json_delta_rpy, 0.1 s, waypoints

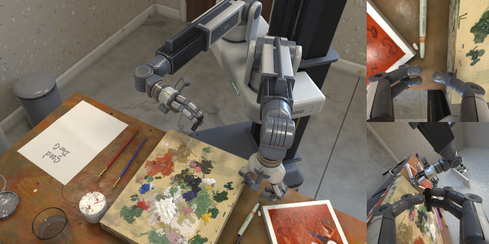R 384 413 139, -51 86 -3, 37 25 90, 9, tips 0 -14 129, 12 12 130, -12 12 131. L 271 606 28, 0 0 -100, 65 -76 0, 17, tips 0 17 129, 12 -17 130, -12 -17 130. Camera 586 1022 836, -16 -65 -74, -97 25 -1

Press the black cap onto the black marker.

{"right": {"position": {"x": -33.5, "y": 14.3, "z": -2.8}, "rotation": {"roll": 14.8, "pitch": -20.9, "yaw": 0.1}, "grip": 0.00, "thumb": {"thumb_x": 0.0, "thumb_y": 3.4, "thumb_z": -1.8}, "index": {"index_x": 0.0, "index_y": -4.5, "index_z": -2.1}, "middle": {"middle_x": 0.0, "middle_y": -3.2, "middle_z": -1.6}}, "left": {"position": {"x": 9.2, "y": -29.6, "z": -1.2}, "rotation": {"roll": 0.2, "pitch": -0.1, "yaw": -0.2}, "grip": 0.17, "thumb": {"thumb_x": 0.0, "thumb_y": 3.6, "thumb_z": 1.5}, "index": {"index_x": 0.0, "index_y": -0.8, "index_z": 0.4}, "middle": {"middle_x": 0.0, "middle_y": -0.8, "middle_z": 0.4}}}
